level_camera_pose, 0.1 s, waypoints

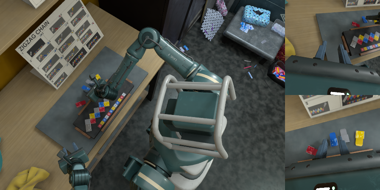R -213 1170 494, -59 70 40, 56 0 83, 32. L -259 1103 176, -39 67 63, 85 0 52, 35. Base. Camera 1229, 5 93 37, 100 -6 0
R447793374441570540556500583032 L435776294461567563585500552035 B500500500

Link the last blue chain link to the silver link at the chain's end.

R445798374 L435776294462567563585500552035
